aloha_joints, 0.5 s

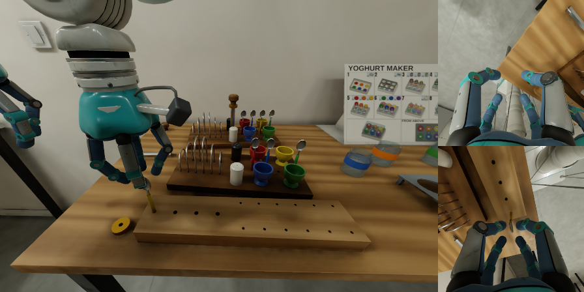R joints 101 2 -89 77 99 -73 -22, 351 123 128, 0 0 -100, -42 91 0, 27, tips 0 -20 123, 20 0 123, 0 20 123, -20 0 123. L joints 107 82 -114 127 -81 63 50, 364 314 180, 1 -1 -100, 99 -15 1, 49, tips 0 31 123, 31 0 123, 0 -31 123, -32 0 123. Torso joints 445. Base. Head 0 30. Camera 167 0 282, 86 0 -50, 0 -100 0
[1.875, 1.433, -1.987, 2.220, -1.414, 1.096, 0.865, 0.39, 0.000, 0.031, 0.123, 0.031, 0.000, 0.123, 0.000, -0.031, 0.123, -0.032, 0.000, 0.123, 1.763, 0.041, -1.555, 1.348, 1.721, -1.280, -0.383, 0.21, 0.000, -0.020, 0.123, 0.020, 0.000, 0.123, 0.000, 0.020, 0.123, -0.020, 0.000, 0.123, 0.445, 0.000, 0.000, 0.000, -0.002, 0.525]

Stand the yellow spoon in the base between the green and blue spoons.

[1.875, 1.434, -1.987, 2.220, -1.414, 1.096, 0.865, 0.39, 0.000, 0.031, 0.122, 0.031, 0.000, 0.123, 0.000, -0.031, 0.122, -0.032, 0.000, 0.123, 1.677, -0.009, -1.618, 1.297, 1.650, -1.220, -0.381, 0.22, 0.000, -0.021, 0.123, 0.020, 0.000, 0.123, 0.000, 0.020, 0.123, -0.020, 0.000, 0.123, 0.445, 0.000, 0.000, 0.000, -0.002, 0.525]
